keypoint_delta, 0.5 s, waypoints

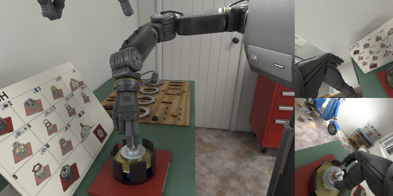R -46 289 436, -2 100 -1, 5 -1 -100, 49, tips 13 9 104, 20 70 105, 5 70 105, -8 34 55, -18 33 49. L -77 -10 299, 0 100 0, 100 0 5, 81, tips 13 10 103, 18 -89 104, 3 -90 105, -11 -90 102, -24 -88 86. Base. Camera 410, -1 38 92, 100 3 0

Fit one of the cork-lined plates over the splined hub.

R500470500500501495500501504t500500500i500500500m500499500r500500500l501500501 L500500500500500500500500500 B500500500
